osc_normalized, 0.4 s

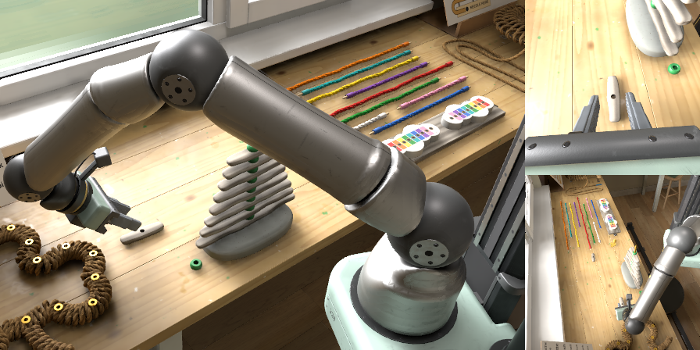R 431 -333 822, -64 -22 -73, -33 94 0, 37. Base. Camera 449 481 1617, -24 -72 -65, -96 26 7

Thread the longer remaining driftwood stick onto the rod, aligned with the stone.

[-0.082, -0.029, -0.173, 0.000, 0.000, 0.000, 0.33, 0.000, 0.000, 0.000]
